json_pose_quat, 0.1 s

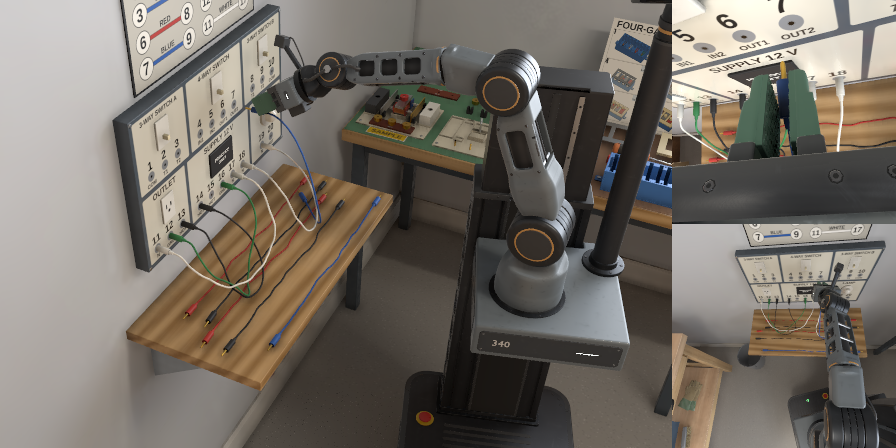R -86 -586 344, -9 -84 -53, -95 24 -21, 11. Base. Camera 1388 -236 1213, -78 -10 -62, -15 99 3
{"arm": {"position": [-0.086, -0.586, 0.344], "rotation": [0.315, 0.498, -0.720, 0.366], "gripper": 0.011}, "base": [0.000, 0.000, 0.000]}

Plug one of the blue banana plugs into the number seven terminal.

{"arm": {"position": [-0.097, -0.602, 0.338], "rotation": [0.316, 0.496, -0.719, 0.369], "gripper": 0.000}}
